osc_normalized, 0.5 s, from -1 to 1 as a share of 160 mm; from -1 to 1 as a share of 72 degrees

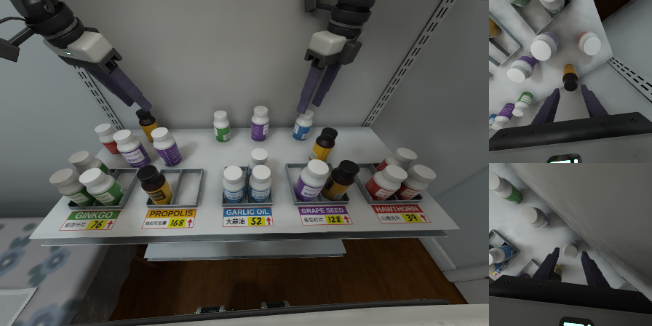R 570 -214 118, 9 7 -99, 55 -84 0, 56. L 586 266 128, 30 -16 -94, 47 88 0, 55. Base. Head -3 48. Camera 149 -5 350, 67 -4 -74, -6 -100 0

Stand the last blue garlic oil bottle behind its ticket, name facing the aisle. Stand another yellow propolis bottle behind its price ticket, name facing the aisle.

[0.009, -0.010, -0.036, 0.001, -0.006, 0.000, 0.13, 0.019, -0.002, -0.029, -0.003, -0.003, 0.015, 0.14, 0.000, 0.000, 0.000, 0.000, 0.000]
